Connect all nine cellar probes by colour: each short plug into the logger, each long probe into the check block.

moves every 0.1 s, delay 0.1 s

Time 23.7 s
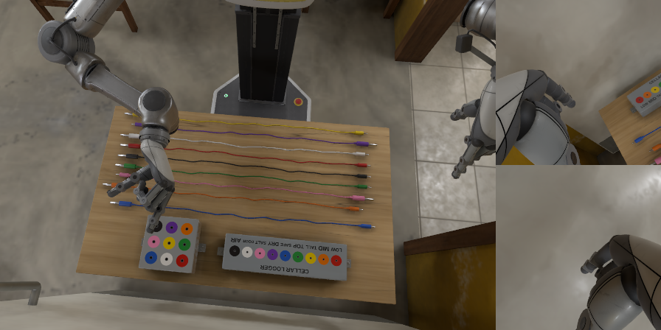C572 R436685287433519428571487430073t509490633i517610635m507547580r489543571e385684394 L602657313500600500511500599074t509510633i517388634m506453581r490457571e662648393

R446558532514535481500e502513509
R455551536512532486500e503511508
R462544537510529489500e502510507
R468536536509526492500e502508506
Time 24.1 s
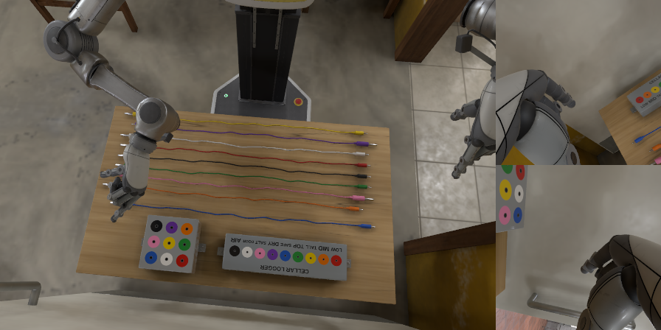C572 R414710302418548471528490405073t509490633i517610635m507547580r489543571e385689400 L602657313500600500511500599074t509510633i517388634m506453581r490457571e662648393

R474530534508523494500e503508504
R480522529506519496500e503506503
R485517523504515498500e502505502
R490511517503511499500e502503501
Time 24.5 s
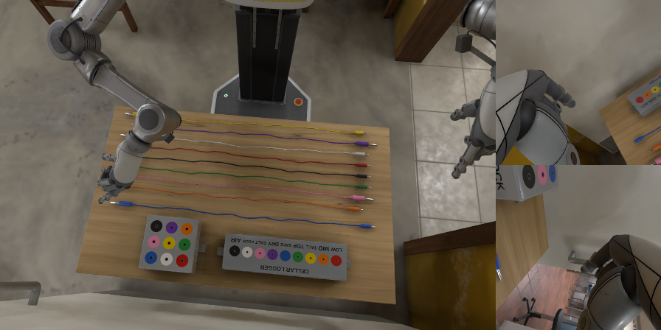C572 R404722316418557500498497400073t509490633i517610635m507547580r489543571e385692403 L602657313500600500511500599074t509510633i517388634m506453581r490457571e662648393

R494506511502506499500e502502499
hold
hold
hold
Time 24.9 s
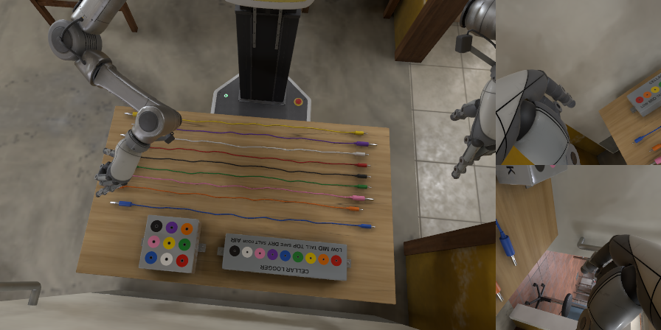C572 R402725320418557508490500400073t509490633i517610635m507547580r489543571e385693404 L602657313500600500511500599074t509510633i517388634m506453581r490457571e662648393

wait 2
R500498502
hold
R499499502500501500500
hold
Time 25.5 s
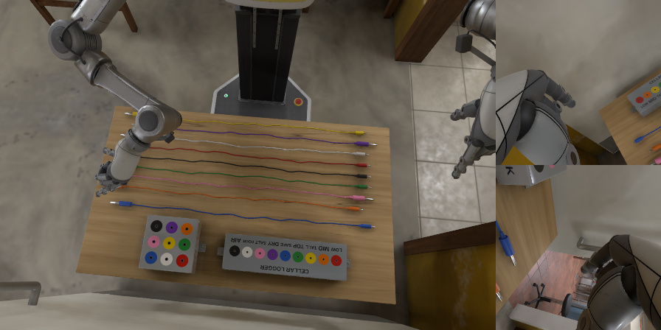C572 R402725320418557508490500400073t509490633i517610635m507547580r489543571e385693404 L602657313500600500511500599074t509510633i517388634m506453581r490457571e662648393

R499499501500500500500
R500499501
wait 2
R499502501t501504501i500498501 L496507500500500498500t501496501i500507501
R499505501500500499500t501508501i499494501 L493515498499500495500t501492501i499510501
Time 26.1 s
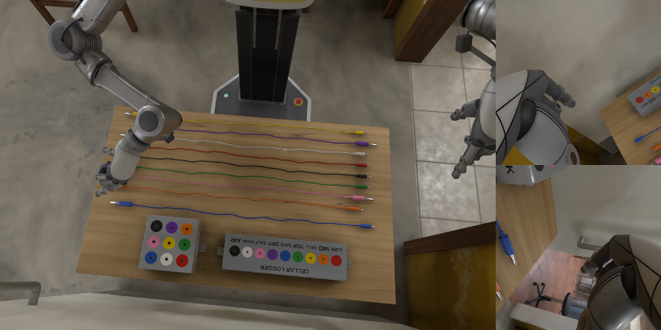C572 R402725320418557508490500401073t509490633i517610635m507547580r489543571e385693404 L602657313500600500510500599073t509510633i517388634m506453581r490457571e662648393

R499507501t502510500i500491500 L490523497499500493500t502490501i500512501
R500507501500500499500t502510500i500490500 L488529496499500491500t502490500i500510500
R500508501500500499500t502510500i500491500 L485536495499500489500t502491500i500511500
R499509501500500498500t502510500i500490500 L484542494499500487500t502491500i500511500
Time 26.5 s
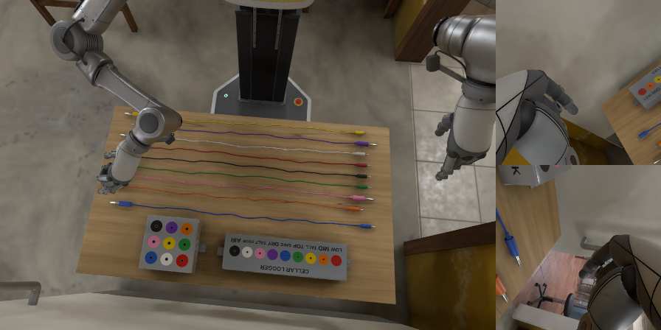C572 R402728320419558509490500401055t511502634i517599636m507547580r489543571e385694405 L598668311512599499510500599053t511497634i517403635m506453581r490457571e660652389

R499511501t502511500i500490500 L483545494498500486500t502490500i500511500
R500511501499500498500t502511500i500490500 L482548494498500486500t502490500i500510500
R500512502499500498500t502510500i500490500 L483548494498500486500t502491500i500510500
R499512502t502509500i500490500 L484549494498500486500t502491500i500511500
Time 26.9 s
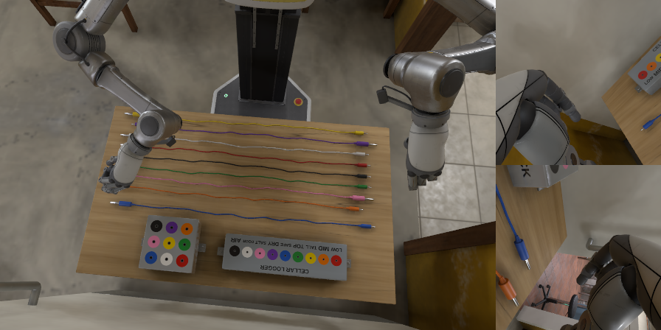C572 R402733320421560508490500401035t513516634i516586636m507547580r489543571e386696406 L592688307531595497510500599034t513485634i516417635m506453581r490457571e653662381

R499513501500500498500t501508500i500489499 L484549494499500486500t501492500i500511500
R499513501t501507500i500494499 L484549495499501486500t501492500i499505500
R500513501500499498500t501507500i500495500e501501502 L485550495498501485500t501492500i499504500
R500512501499499498500t500502500i499497500e501501501 L486550495498500485500t500498499i500506499
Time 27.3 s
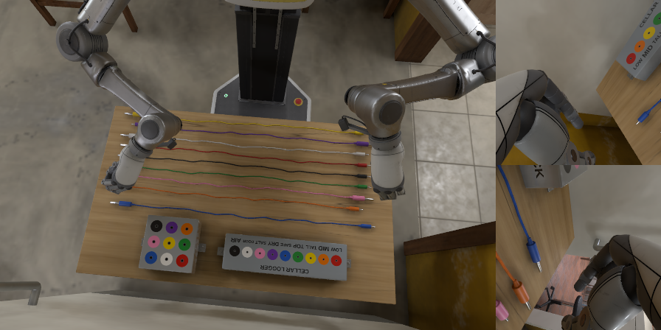C572 R402739320422562508490500401020t514526634i517575635m507547580r489543571e387698407 L586709304550586495511499599019t514475634i516427636m507453580r490457571e643675373

R500511501499500498500t500503500 L487550495498500486500t501484496i503520494m500500497r500499498
R500511501500500498500t501508498i501491498m500500499r500500499 L488549495498500487500t500499500i500501500m500500499r500500501
R500510501500500498500t500500501i500499500m500500501r501500500 L489546496499500487500t500499501i499494501m500500501r500500501e474522491
R500509501t500502500i501498500m500500501 L491543497499500488500t500495499i500501500m500500501r499500500e475518492
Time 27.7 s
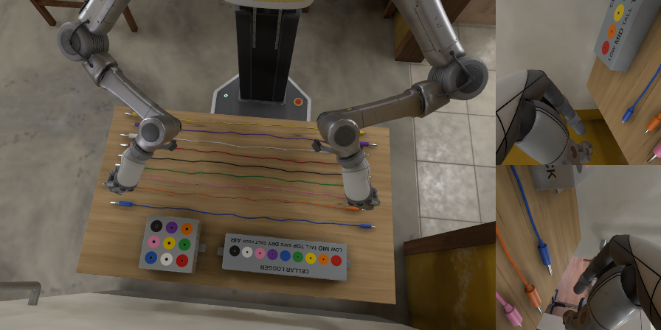C572 R402744320424564508490500401010t516532633i517569634m507547580r489543571e387699408 L581729302567574493510500600006t516467633i517437634m507453579r490457571e631687369

R500508502500500499500t500511497i501489497m500500498r500500498 L493537498499501492500t500501501i500496501m500500501r499500500
R500507502t500499500i500501500m500500499r499500500 L495532499499501495500
R501507501i499505501 L498526500r500500501
R501505501m500500501 L499521500i499497500
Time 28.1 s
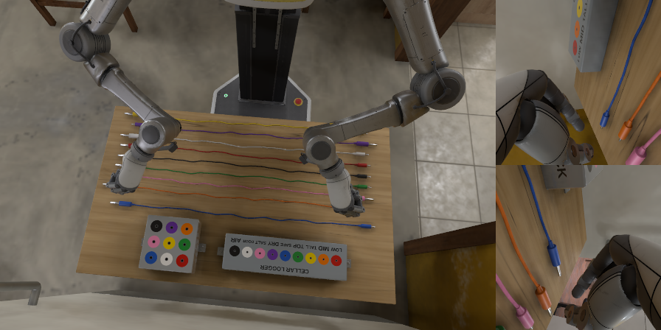C572 R402748320425565508490500401006t516534633i517566634m507547579r489543570e388700409 L579745301575565492510500599010t515469634i517431635m507453580r489457571e622694368

R500502501m500500501 L499512500
R500500501
hold
Rt500502500i499499500 L501499502500500500500t500498500i500501500
Rt500504500i500498500 Lt500496499
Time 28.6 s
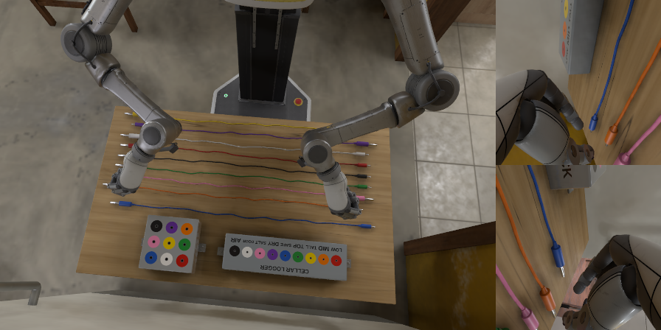C572 R402749320425565508490500401014t515529634i517572635m507547580r489543571e388701410 L578749300575566492511500599012t515470634i516430635m507453581r489457572e620697368

Rt501511498i501491498m500500498r500500498 L501499501t501489497i501508498m500500498r500500498
Rt500501500i500499500m499500500r501500500 Lt500499500i500501500m500500499r501500500
Rt500497500m500500501 Lt500496499i500504499m500500499r500500499
Rt499495501m500500501 Lt500491498i501508498m500500497r500500497
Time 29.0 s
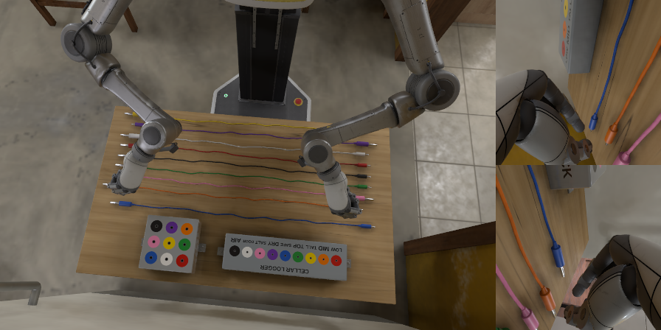C572 R402749320425565508490500401004t516536633i517566634m507547579r489543570e388701410 L579749300575566492510500599003t517462633i517435634m507453579r489457571e621697368

Rr500500501 Lt499503501i499498501m500500501r500500501
Li499495502
Lr500500502
hold
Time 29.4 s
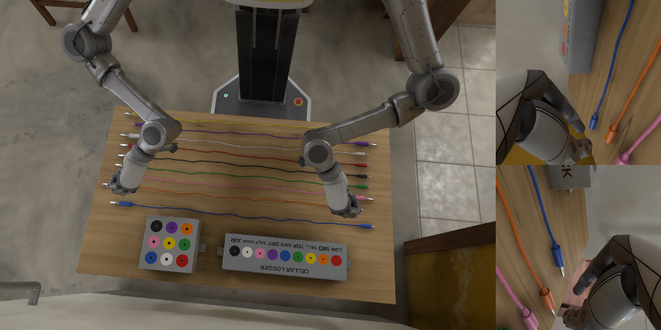C572 R402749320425565508490500401011t515531634i516570635m507547580r490543571e388701410 L579749300575566492510500599004t516464634i517434635m507453579r489457571e621697368

hold
Lt500501500
R501499501 L501498502
hold
hold
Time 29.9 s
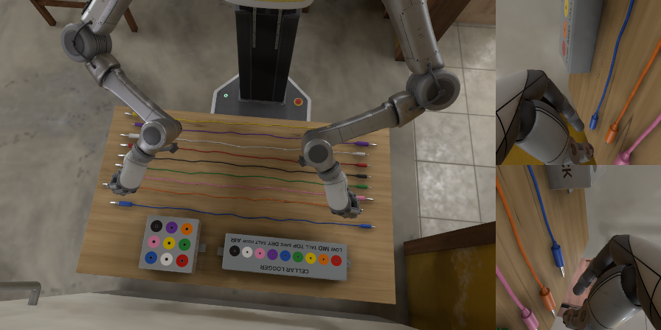C572 R402749320425565508490500401011t515531634i516570635m507547580r490543571e388701410 L579749301575566492510500599009t516467634i516432636m507453580r489457571e621697369

hold
R500507500500500503500 L500507500499500497500t500499500i500501500
R499514499500500506500 L500515500499501493500
R499519499500500507500 L501519500499501492500e487506496
R500518500500500506500 L500518500499501494500t500499500e489505496
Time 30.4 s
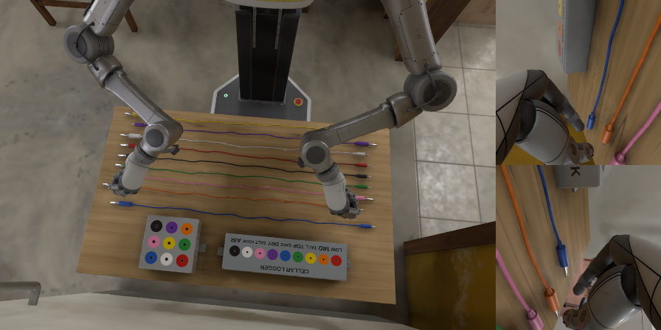C572 R402752320422562508490500401011t515531634i516570635m507547580r490543571e390703409 L579752300578562491511500599008t516467634i516433636m507453580r489457571e619699368

R500516501500500504500 L501515501500500497500
R501512501 L500512501
R500508501 L500508501
R500505501 L500505501
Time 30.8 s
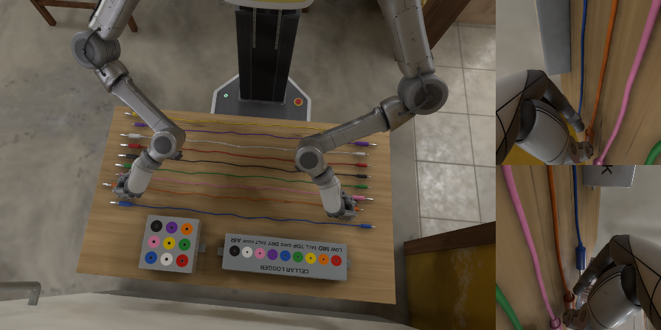C572 R401759319418557508490500401011t515531634i516570635m507547580r490543571e394706408 L579759300582557491511500599007t516466634i517433636m507453580r489457571e615701368

R500502501 L501502501
hold
hold
L501501501
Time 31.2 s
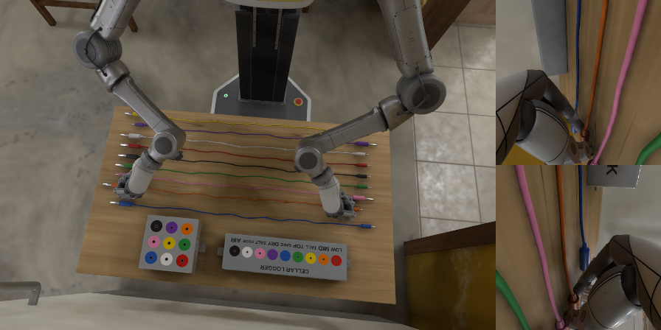C572 R401760319418557508490500401011t515531634i516570635m507547580r490543571e394706408 L579760300581557491511500599007t516466634i516433636m507453580r489457571e615701368

R500501501t500502500i500499500 L501500501t500498500i500502500
Rt501505500i501496500 Lt501495500i501506500
Rt501506500
Ri501495500 Lt501494500i501507500
Rt501507500i500494500 Lt501494500i501508500
Rt501507500 Lt500496499i501506498
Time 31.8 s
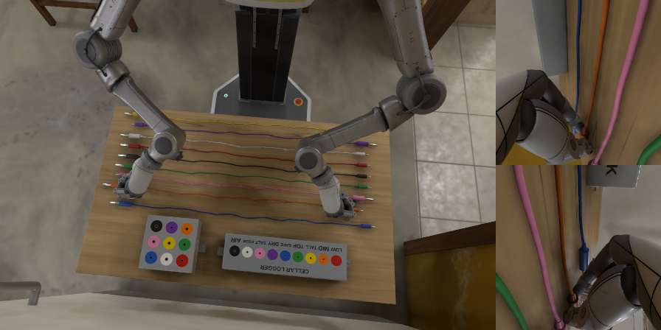C572 R401760319418557508490500401008t516534635i516568636m507547580r490543571e394706408 L579759300581557491511500599002t516462635i517437637m507453580r489457571e615701368

Rt501508499i501493500 Lt501491497i502511496m500500498r500500498
Rt502510499i501493500 Lt502486495i503515494m500500496r500500497
Rt501507498i500496499 Lt502484494i503516494r500500497
Rt501511497i501492497m500500499r500500499 Lt502483494i503517494m500500497r500500497
